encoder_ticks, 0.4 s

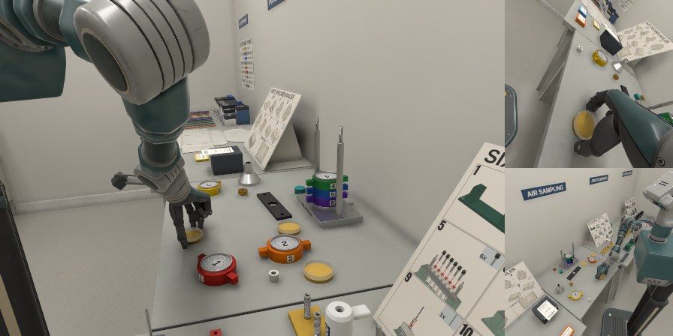R joints 39 77 -105 129 -14 -30 64, 271 -189 14, 6 -6 -100, 72 69 0, 69, tips 15 4 124, 23 87 125, 6 89 125, -10 40 66, -22 39 60. Torso joints 749. Base. Camera -11 -833 388, 56 77 -31, 80 -60 -5
2491,2930,859,3511,1885,1706,2774,69,15,4,124,23,87,125,6,89,125,-10,40,66,-22,39,60,749,0,0,2048

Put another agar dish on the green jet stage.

2497,2935,857,3518,1899,1702,2761,53,15,14,124,23,78,126,6,79,125,-10,40,67,-21,39,60,748,0,0,2048
